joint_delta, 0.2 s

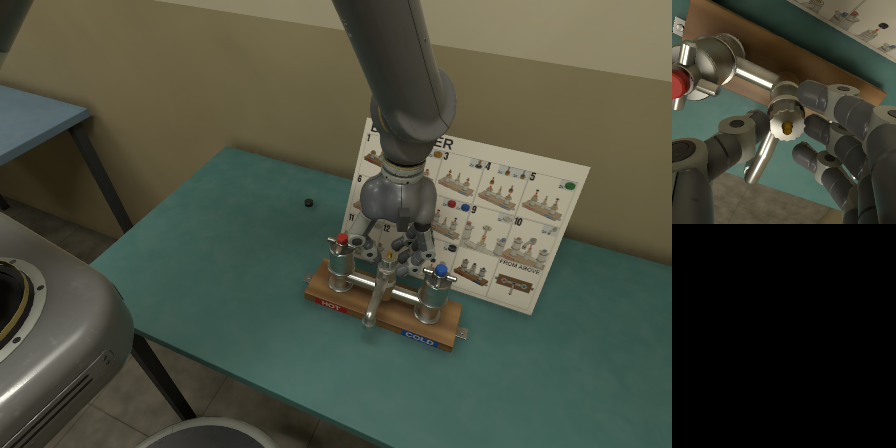R joints 32 38 5 112 -15 35 29, 502 -236 158, 0 0 -100, 49 -87 0, 27, tips 0 -24 176, 30 19 177, 0 27 178, -30 19 177. Torso joints 908. Camera 72 -367 661, 62 34 -70, 49 -87 1

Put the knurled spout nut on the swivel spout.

R437498428503585492708485t500503499i500500500m500495499r500499500
